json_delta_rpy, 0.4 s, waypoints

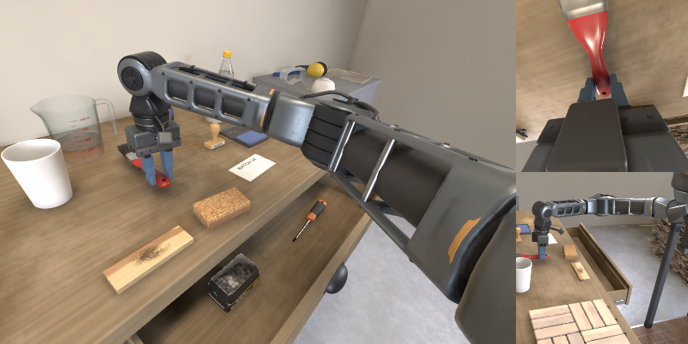R 911 -169 201, -1 0 -100, -11 -99 0, 30. Camera 456 82 562, 48 -67 -56, -76 -64 10

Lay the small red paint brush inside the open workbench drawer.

{"arm": {"position": {"x": 0.1, "y": 0.2, "z": 54.4}, "grip": 0.00}}
